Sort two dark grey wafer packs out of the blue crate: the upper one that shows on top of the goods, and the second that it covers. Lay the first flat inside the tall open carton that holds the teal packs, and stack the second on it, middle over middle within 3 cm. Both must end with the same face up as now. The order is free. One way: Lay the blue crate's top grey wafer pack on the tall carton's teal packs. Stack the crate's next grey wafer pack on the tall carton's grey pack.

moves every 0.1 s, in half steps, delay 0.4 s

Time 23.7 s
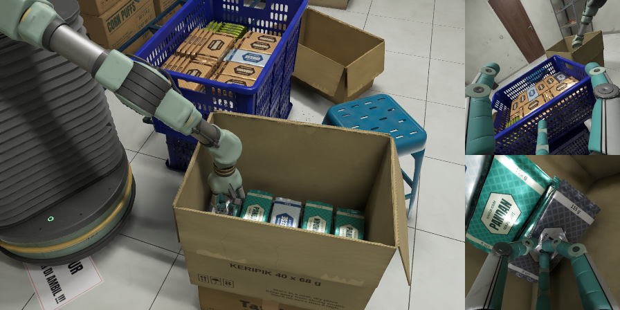C546 R490744433498600498401498516014t500483646i507504642m484513646e451629421 L411644582580513442441496419142t500582647i571459647m429459647e297658609

Rt500492500m493503500
Rt500498500m498501500
hold
hold
R498490499
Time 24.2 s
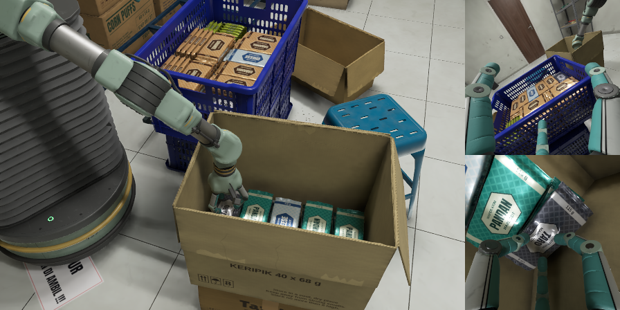C546 R490744433498600498401498516049t500467647i527516646m471516646e451629421 L411644582580513442441496419142t500582647i571459647m429459647e297658609

R498484499
R498476499
R498476499
R497482501
R499488502
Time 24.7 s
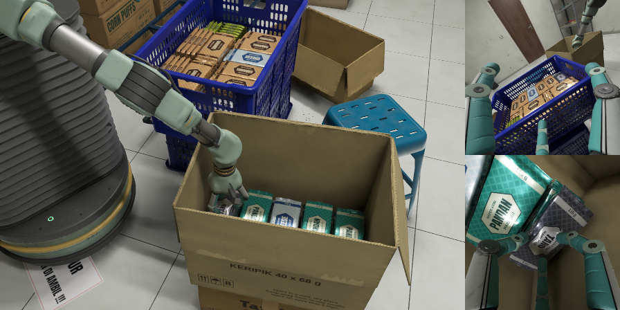C546 R490744433498600498401498516052t500466647i529517646m470517646e451629420 L411644582580513442441496419142t500582647i571459647m429459647e297658609

hold
hold
hold
hold
R498494499
